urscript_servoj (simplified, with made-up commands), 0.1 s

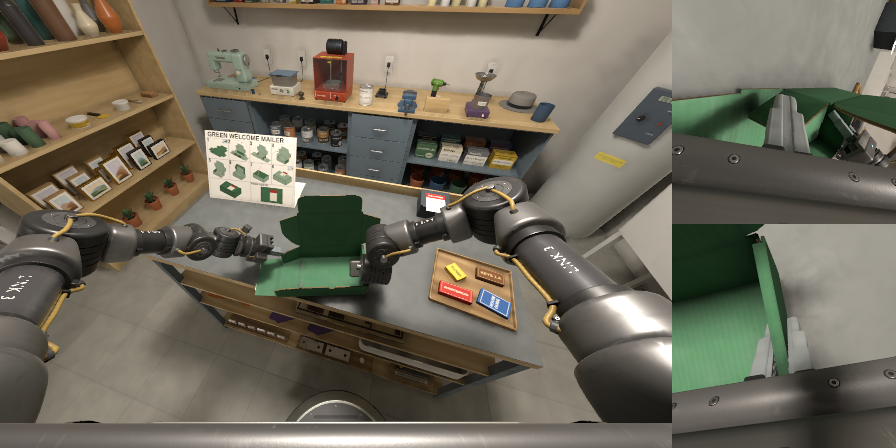R joints 80 11 -121 97 -53 -47 -9, 548 -95 32, 54 2 -84, 3 -100 0, 9. L joints 75 38 -124 78 1 20 -33, 598 180 49, 26 -74 -62, 1 -64 77, 0. Torso joints 826. Base. Head 0 47. Camera 130 0 702, 68 0 -73, 0 -100 0
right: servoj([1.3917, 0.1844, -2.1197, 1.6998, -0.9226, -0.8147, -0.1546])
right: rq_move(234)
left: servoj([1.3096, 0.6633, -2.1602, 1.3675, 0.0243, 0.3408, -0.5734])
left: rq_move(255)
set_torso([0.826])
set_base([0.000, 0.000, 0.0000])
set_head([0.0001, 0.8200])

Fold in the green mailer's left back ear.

right: servoj([1.3901, 0.1846, -2.1199, 1.6985, -0.9229, -0.8202, -0.1493])
right: rq_move(255)
left: servoj([1.2934, 0.6996, -2.1551, 1.5340, 0.0459, 0.1653, -0.6032])
set_base([0.000, 0.000, 0.0001])
